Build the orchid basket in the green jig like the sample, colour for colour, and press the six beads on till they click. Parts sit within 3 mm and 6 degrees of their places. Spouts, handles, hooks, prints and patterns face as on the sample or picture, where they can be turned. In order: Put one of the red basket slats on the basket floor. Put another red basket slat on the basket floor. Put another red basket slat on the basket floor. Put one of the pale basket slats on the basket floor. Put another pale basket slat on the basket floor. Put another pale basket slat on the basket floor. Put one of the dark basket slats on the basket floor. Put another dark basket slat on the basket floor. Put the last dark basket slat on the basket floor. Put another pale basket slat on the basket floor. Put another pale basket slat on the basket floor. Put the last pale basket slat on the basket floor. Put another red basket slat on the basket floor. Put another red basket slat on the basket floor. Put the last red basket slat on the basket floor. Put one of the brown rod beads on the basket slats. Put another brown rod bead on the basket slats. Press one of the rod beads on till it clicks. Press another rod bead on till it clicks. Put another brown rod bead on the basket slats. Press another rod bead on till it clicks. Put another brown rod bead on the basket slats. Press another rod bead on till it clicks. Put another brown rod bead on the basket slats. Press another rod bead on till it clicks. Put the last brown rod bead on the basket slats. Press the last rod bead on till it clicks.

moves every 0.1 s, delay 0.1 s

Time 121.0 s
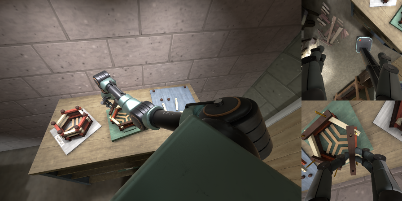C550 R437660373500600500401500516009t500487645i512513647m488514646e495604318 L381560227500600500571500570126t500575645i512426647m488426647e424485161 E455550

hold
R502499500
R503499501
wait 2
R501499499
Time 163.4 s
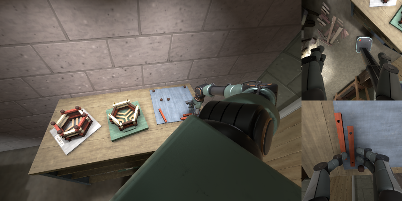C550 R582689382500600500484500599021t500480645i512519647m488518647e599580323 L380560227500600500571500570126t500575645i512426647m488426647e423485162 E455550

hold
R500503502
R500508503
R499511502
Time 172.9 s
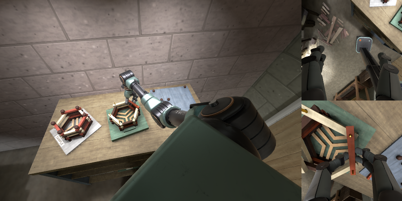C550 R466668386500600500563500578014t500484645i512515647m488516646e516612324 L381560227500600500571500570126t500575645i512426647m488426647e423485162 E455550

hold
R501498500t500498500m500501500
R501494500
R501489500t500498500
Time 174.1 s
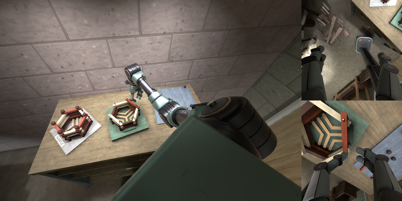C550 R479657386500600500555500583021t500481645i512518647m488519646e528614326 L381560227500600500571500570126t500575645i512426647m488426647e424485162 E455550

R560510496498486500500
R559513496498486500500
R558517496498486500500
R557519495499486500500
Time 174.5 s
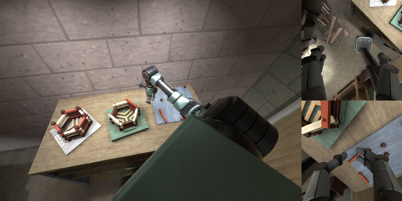C550 R507662384501600497534502594021t500481645i512518647m488519646e561612325 L380560227500600500571500570126t500575645i512426647m488426647e423485162 E455550

R556521494499486500500
R557522493499486500500
R557522491500486500500
R557521490500486500500
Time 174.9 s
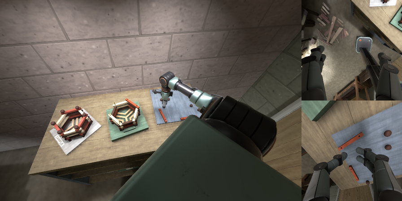C550 R532672382502600496513504599021t500481645i512518647m488519646e584600323 L380560227500600500571500571126t500575645i512426647m488426647e423485162 E455550

R557520489500486501500
R556520489501487501500
R550519489501489501500
R543518488501491501500
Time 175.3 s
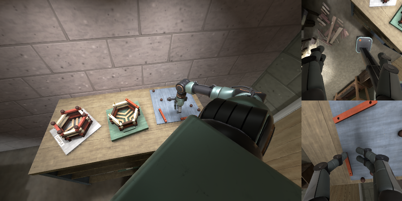C550 R553681378502600497494503600021t500481645i512518647m488519646e595587323 L380560227500600500571500571126t500575645i512426647m488426647e422485162 E455550

R533515489502494501500
R524511491502496501500
R515507494
R508504496501499500500
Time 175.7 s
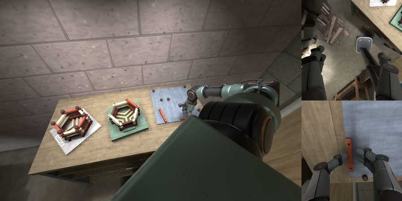C550 R568688374500600500484500599021t500481645i512518647m488519646e600578323 L380560227500600500571500571126t500575645i512426647m488426647e422485162 E455550

R504501497
hold
hold
hold
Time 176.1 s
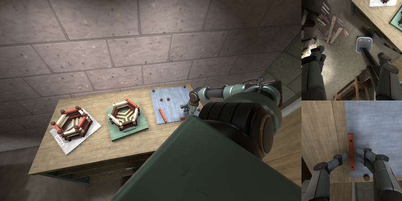C550 R571689373500600500483500598021t500481645i512518647m488519646e600577322 L380560227500600500571500570126t500575645i512426647m488426647e423485162 E455550

R500499499
R500500499
R500503499
R500506498
R500510498
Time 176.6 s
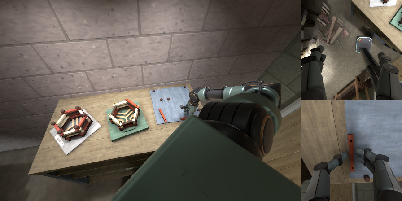C550 R571691373500600500483500598021t500481645i512518647m488519646e600580321 L380560227500600500571500570126t500575645i512426647m488426647e423485162 E455550

R500512498
R500512499
R499510499t500503500i500496500m500496500
R500507498t500504500i500495500
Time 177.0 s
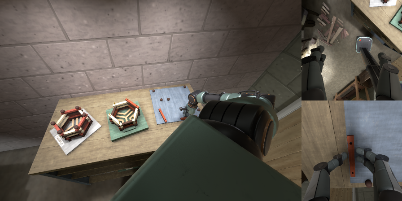C550 R570696373500600500483500598020t500481645i512518647m488518646e598589317 L380560227500600500571500570126t500575645i512426647m488426647e423485162 E455550

R500504498t500504500i500495500m500495500
R500501499t500504500i500495500m500495500
Rt500499500i500499500m500495500
Rt500504499i500496499m500497499
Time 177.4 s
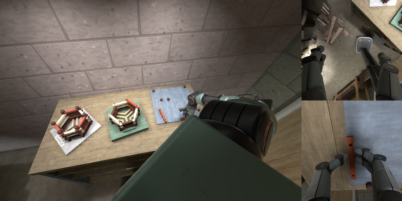C550 R570698373500600500483500598013t500484646i512514647m488514647e598591316 L380560227500600500571500570126t500575645i512426647m488426647e423485162 E455550

Rt500514494i500489495m500490496
Rt500524488i500482491m500484492
Rt500526486i500480490m500482491
Rm500481491
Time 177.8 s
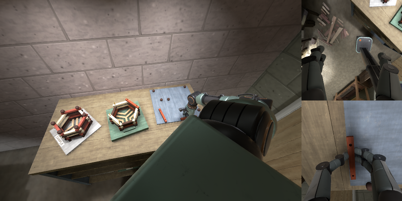C550 R570698373500600500483500598010t500486645i512512646m488513646e598591316 L380560227500600500571500570126t500575645i512426647m488426647e423485162 E455550

R499499499
hold
hold
hold
R501494499
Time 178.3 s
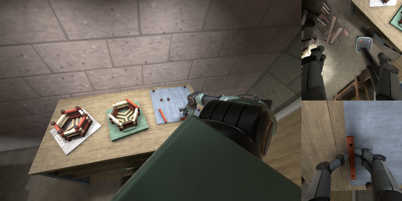C550 R570698373500600500483500598009t500486644i512512646m488512646e597591316 L380560227500600500571500570126t500575645i512426647m488426647e423485162 E455550

R500488499
R498482499
R494478499
R484478500499499500500
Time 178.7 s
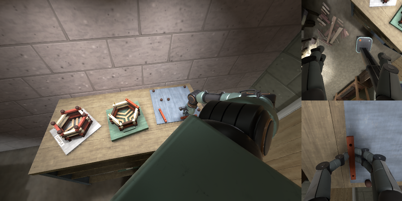C550 R570693373500600500483500598009t500486644i512512646m488512646e599585318 L380560227500600500571500570126t500575645i512426647m488426647e423485162 E455550

R472481500498499501500
R459483502498499501500
R448483502498498501500
R442481501499497501500
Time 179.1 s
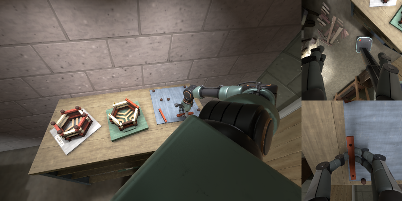C550 R555684374499600498481502598009t500486644i512512646m488512646e596587321 L380560227500600500571500570126t500575645i512426647m488426647e423485162 E455550

R441477499500497502500
R442473497500498503500
R443470495501497503500
R443469493502497503500
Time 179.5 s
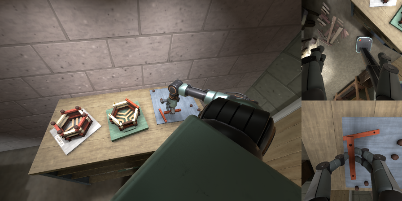C550 R529674374496600497477502597009t500486644i512512646m488512646e585601321 L380560227500600500571500570126t500575645i512426647m488426647e423485162 E455550

R444469491502498504500
R443471489502497504500
R443475487502497502500
R440480485502497501500
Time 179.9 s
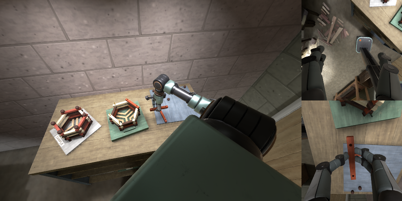C550 R507663371492600500473498596009t500486644i512512646m488512646e573611320 L380560227500600500571500570126t500575645i512426647m488426647e423485162 E455550

R439486484502497501500
R439491482501497500500
R441495480501497498500
R445499479501498497500
